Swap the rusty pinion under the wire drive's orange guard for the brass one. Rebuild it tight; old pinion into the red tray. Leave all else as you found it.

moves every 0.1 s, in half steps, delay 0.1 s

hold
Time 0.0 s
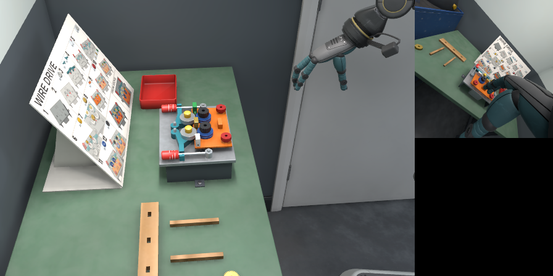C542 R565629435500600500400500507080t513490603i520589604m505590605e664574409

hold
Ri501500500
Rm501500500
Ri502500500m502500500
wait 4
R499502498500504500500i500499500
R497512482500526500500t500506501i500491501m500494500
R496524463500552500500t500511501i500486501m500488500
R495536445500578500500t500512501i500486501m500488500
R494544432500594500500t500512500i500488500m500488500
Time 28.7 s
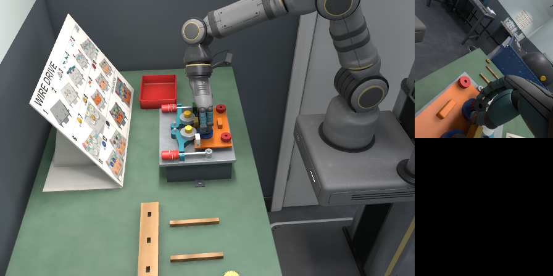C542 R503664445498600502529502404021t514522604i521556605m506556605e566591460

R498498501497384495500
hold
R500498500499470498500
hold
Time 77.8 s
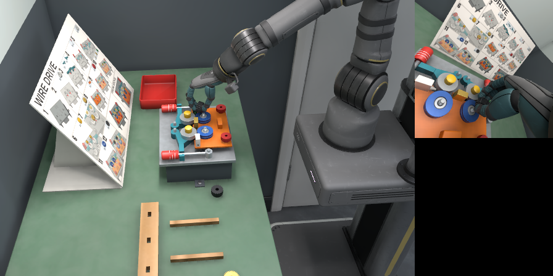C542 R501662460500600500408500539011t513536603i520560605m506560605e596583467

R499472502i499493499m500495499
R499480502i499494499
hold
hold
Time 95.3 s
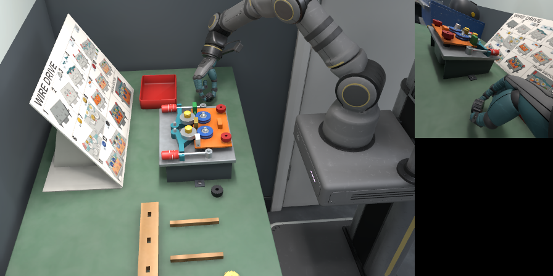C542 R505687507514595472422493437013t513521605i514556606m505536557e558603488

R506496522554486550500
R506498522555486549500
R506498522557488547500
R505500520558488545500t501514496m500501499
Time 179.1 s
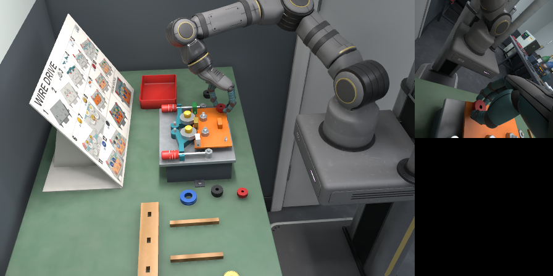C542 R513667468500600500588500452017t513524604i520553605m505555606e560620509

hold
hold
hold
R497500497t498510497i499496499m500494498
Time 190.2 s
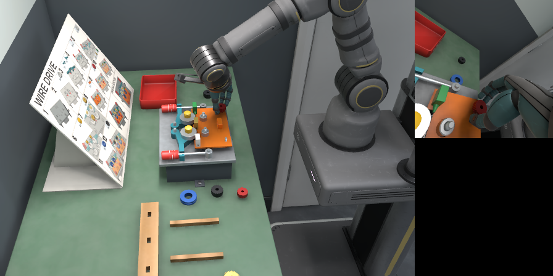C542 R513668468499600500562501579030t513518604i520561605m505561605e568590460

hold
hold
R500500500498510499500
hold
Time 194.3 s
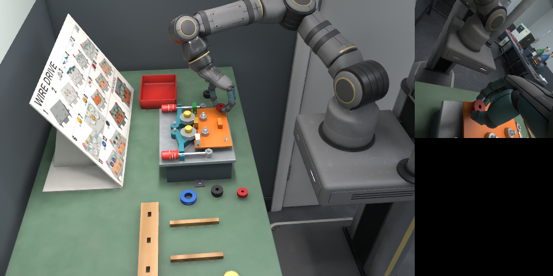C542 R513667468499600499587500451018t513524604i520554605m504554605e560620509

hold
hold
hold
R499490502t499520493
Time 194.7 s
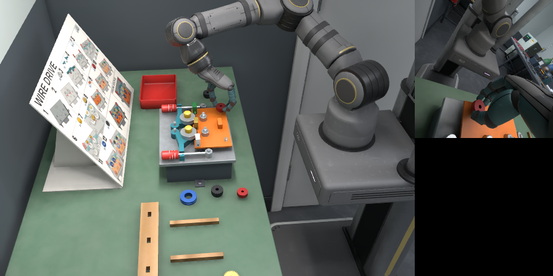C542 R513667468500600499589500455018t513524604i520554605m504554605e559620508

R500486500502504499500
R500478500502520499500
R499474502500542500500
R499474504500578500500
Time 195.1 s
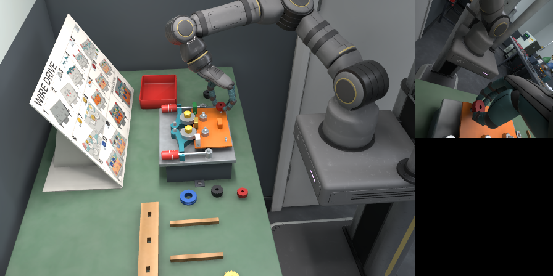C542 R513664468500600500585500448017t509524604i520554605m504556605e561618509

R500476508500612500500
R501484513500638500500t504519493i499491497
R501494519500652500500e636442526
R502500523498658499500
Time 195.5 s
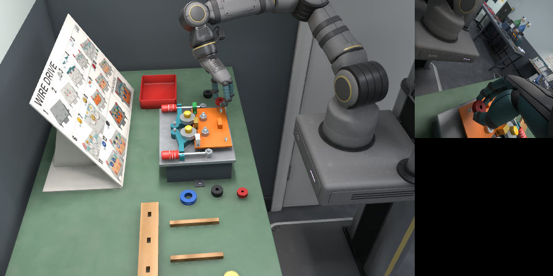C542 R513662469499600501537501407017t509525604i520553605m504556605e575613514

R501504525498660499500
R501508525498660499500t505519494i498490497m500490496
R501508525498662501500
R500510529498662501500
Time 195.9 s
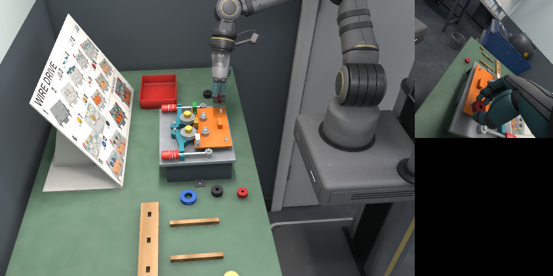C542 R513662473500600501455501411017t511525604i521554605m505556605e598600509

R501512534498660501500
R503516542498652499500
R503518549500644500500e533438345
R503520563500638500500
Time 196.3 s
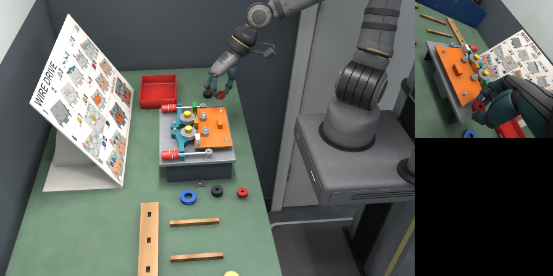C542 R513663478500600501404500473017t512524604i521554605m505555605e610587486

R503520580500636500500
R505524595498634501500
R505534609498632501500
R504550611499622502500
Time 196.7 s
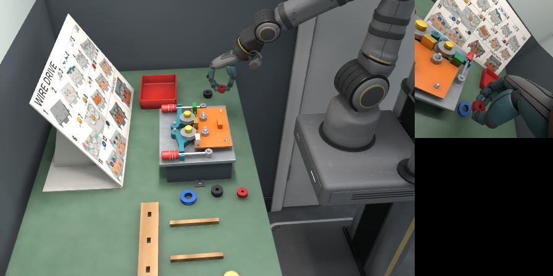C542 R514667491501600500410501543017t512524604i521554605m505555605e606583467

R503574601502600501500
R501590577502574501500
R500598552504548501500
R500588529
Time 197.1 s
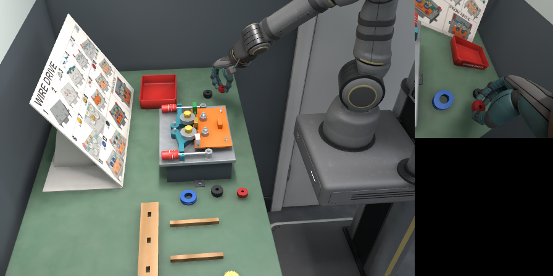C542 R515680504501600499438501579017t512524604i521554605m505555605e590583466

R498568514501512502500
R498546506
R499528504
R499516502
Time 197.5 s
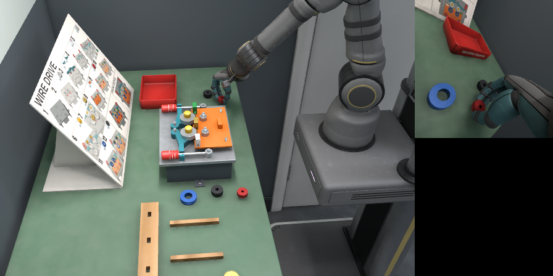C542 R515689506500600500443500582017t512524604i521554605m505555605e582584468

hold
Rt504519493
hold
hold
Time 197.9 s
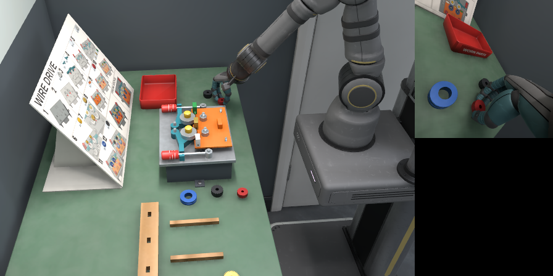C542 R515690506500600500443500582017t513524604i521554605m505555605e582585468

Rt503517494i498490497m500493497
Rt501507498i499496499m500497499
Rt499500500i500500499m500501500
Rt499499500i500501500
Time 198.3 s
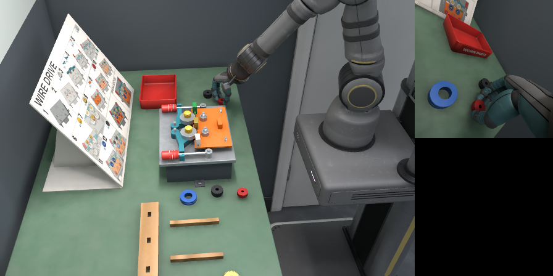C542 R515690506500600500443500582019t513523604i521555605m504556605e582585468

Rt499499500i500502500m500502500
Rt500498500i500502500m500502500
R499496502i500502500m500502500
R500488500t500498500m500502500
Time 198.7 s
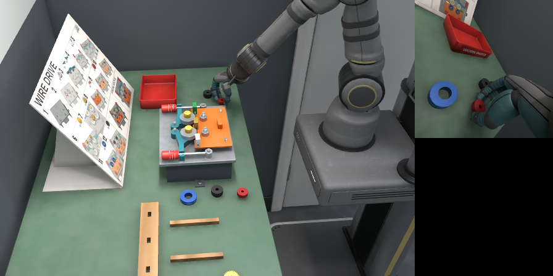C542 R515690506500600500443500582023t512521604i521557605m504558605e582585468

R498466499i500501500m500501500
R498442493500498500500
R498422479500488500500i499501500m501500500
R497414458500476500500
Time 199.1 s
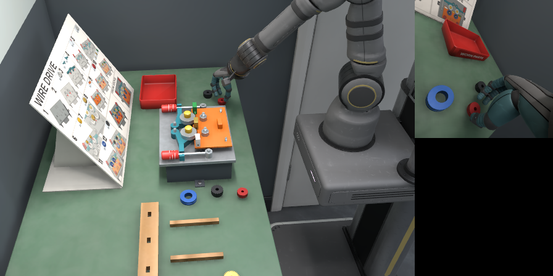C542 R515683505500600500441500581026t512520604i521558605m505559605e588583467

R496424424500456500500
R493436392501438498500
R491450362501422498500
R490456343501410498500
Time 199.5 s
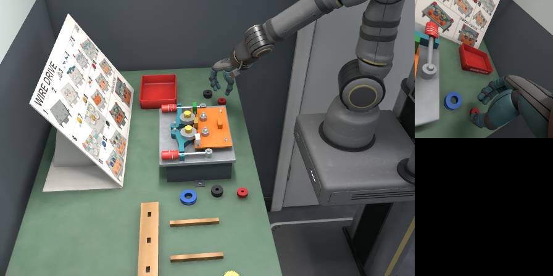C542 R514672491500600501422500562026t512520604i520559605m505559605e601582464

R490460333500404500500e559506525
R490460333498404499500
R491466348498414499500
R492474371498426499500
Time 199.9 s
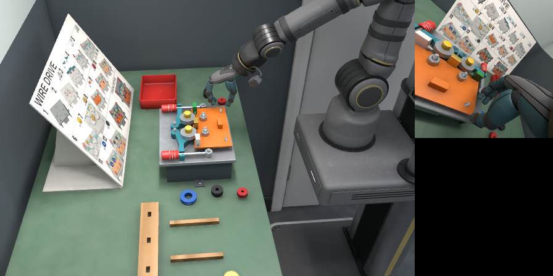C542 R513666466500600501402500517026t512520604i520559605m505559605e608583468

R493492407498446499500
R496510439498464499500
R497526466498480499500
R499534483
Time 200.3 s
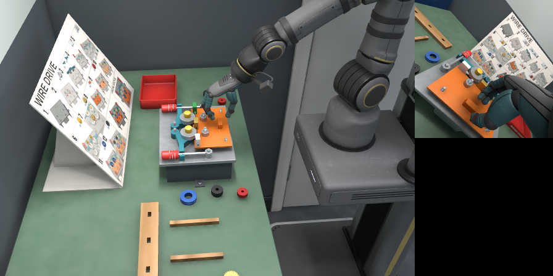C542 R512666454500600501400500493026t512520604i520559605m505559605e607583470

R500528494
hold
hold
hold
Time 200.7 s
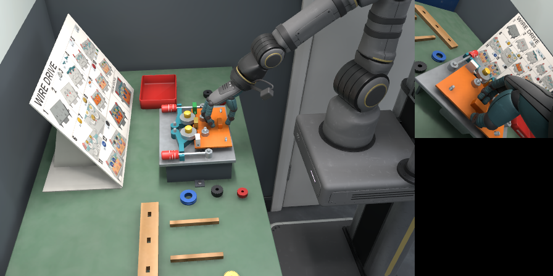C542 R512669453500600500400500492026t512520604i520559605m505559605e605583470

hold
Rt500502500i500498500m500498500
Rt500504500i500496500m500495500
hold
R498500499t500504500i500496500m500495500
Rt500503500i500496500m500495500
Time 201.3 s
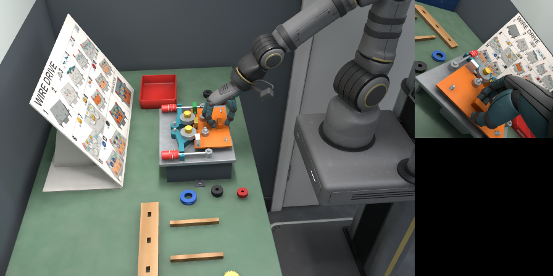C542 R512669453500600500400500492019t513523604i520555605m505555605e605583470

Rt500503500i500496500m500495500
R498500501t500503500i500496500m500495500
Rt500504500i500496500m499500500
Rt500504500i500496500m500501500
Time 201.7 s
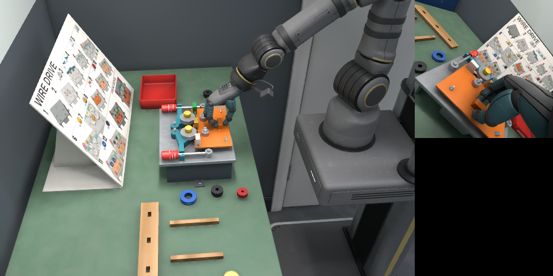C542 R512669453500600500400500492011t513527604i520551605m506550605e604583469

Rt500500501i500495500
R499498502499500504500t500503499i500499499m500497499
R500496500500500508500t501507497i499497498m500494498
R502494501499500510500t501513495i499495497m500493497
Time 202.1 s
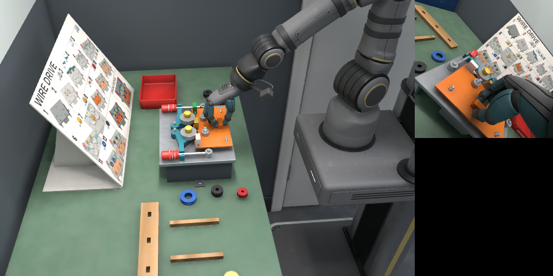C542 R512669453499600500400499492010t513527605i520549606m505550605e605583470

R502486501499500510500
R500466500i499494498
R499446498t501510497m499494498
R497436489
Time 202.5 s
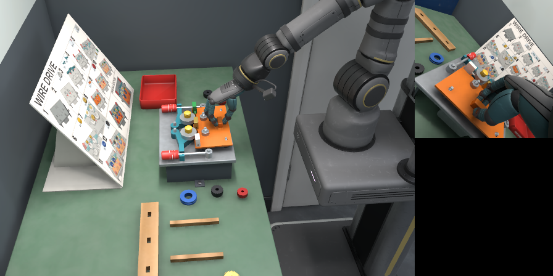C542 R512666453494600500400494492007t513529604i520550605m506550605e609583470

R497440472
R495458445
R490478416
R487494390
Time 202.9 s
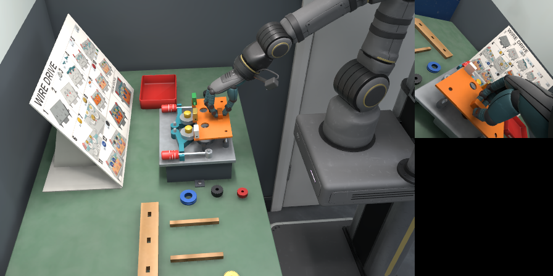C542 R512658448494600500401494492007t513529604i520550605m505549605e610584470

R485506373
R484510363
R483512358
R484514356
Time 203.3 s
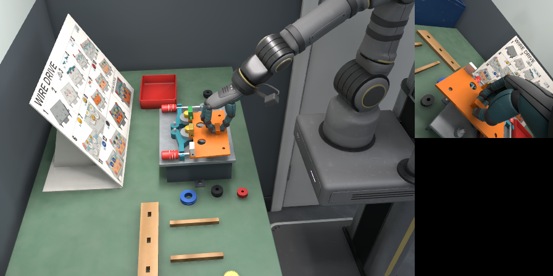C542 R509658429494600501400494492007t513529604i520549605m505549605e602582463

R486512357
R486512357
R485514359
R486526363
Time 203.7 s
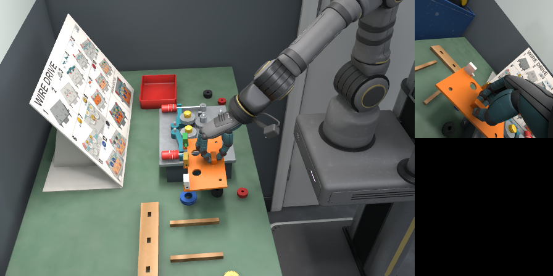C542 R507661407495600501400495492007t513529604i520549605m505549605e588583457

R486542372
R488566393
R490586416
R494596448
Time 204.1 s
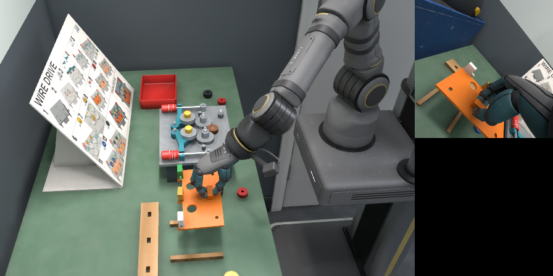C542 R505668387495600500400495492007t513529604i520549605m505549605e575589447

R497592472
R499574489t500510497m500493497
R501554498
R500534500
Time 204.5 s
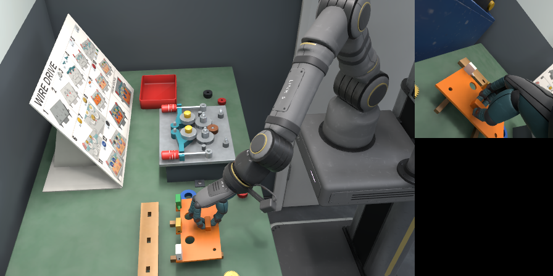C542 R504681382494600500401494492007t513529604i520549605m505549605e569593441

R499522502
R499512502499500502500
hold
hold
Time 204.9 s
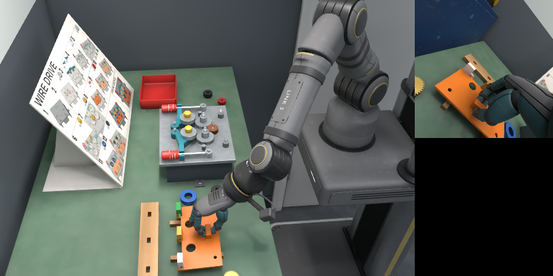C542 R504685382494600500401494492007t513529604i520549605m506549605e569594440

hold
hold
R499500504495498509500
R498504506492498514500
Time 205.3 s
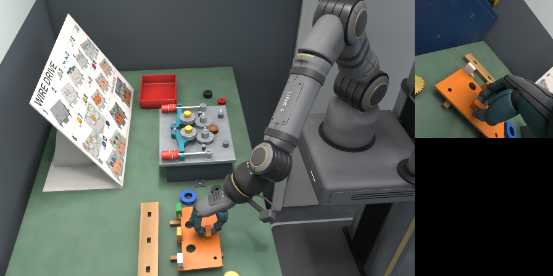C542 R504685382493600500401493492007t513529604i520549605m506549605e569594440

R501508504492498514500
R501508504
R501506502
R499504502
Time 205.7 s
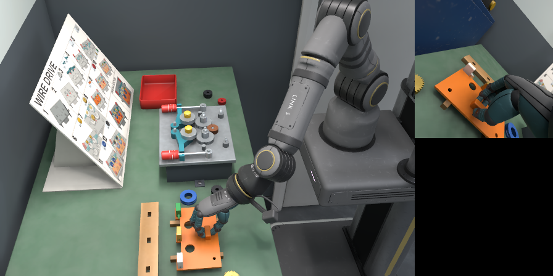C542 R504687382487599496401486491007t513529604i520549605m506549605e570594439

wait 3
R499502502t500508498i499496499m499495497
Rt500503499i500499499m500498499
Rt500499500i500501500m500501500
Rt500498500i500501500m500501500
Rt500497500i500502500m500502500
R499500502t500497500i500502500m500502500
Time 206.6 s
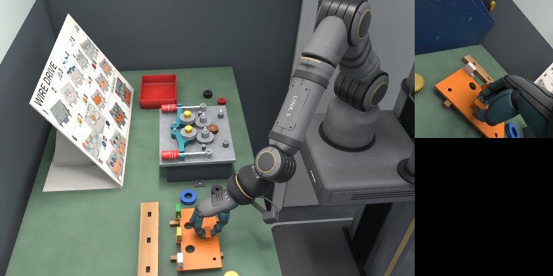C542 R504687382486599496401486491011t513528604i520551605m506551606e570594439

R499496502t500493501i500506500m500507500
R499488502t500485501i500511501m500512500
R499466504t500483500i500510500
R500442508500498500500t500488500i500507500
R500424523500490500500t500498500
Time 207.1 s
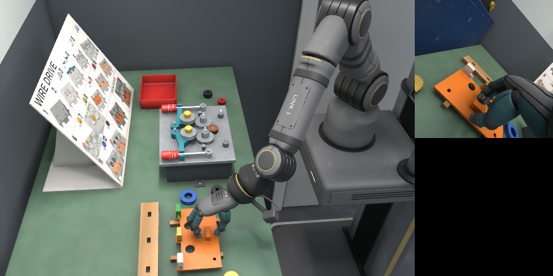C542 R504685383486599496401486491035t513514604i520561605m506562606e572592441

R502420544502480499500
R503434580505466497500t500504500
R502452604507456498500
R503470602507458498500
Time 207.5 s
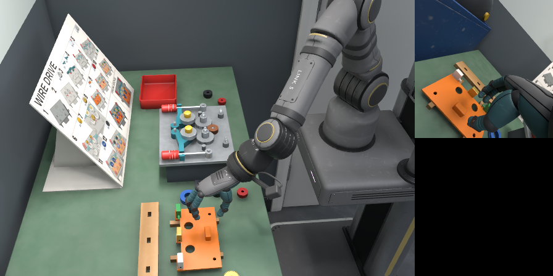C542 R505674390488599496403487480036t513515604i520563605m506563606e580586451

R502482584504466499500
R501490563504472499500
R502494552502476499500
R501496550502478499500
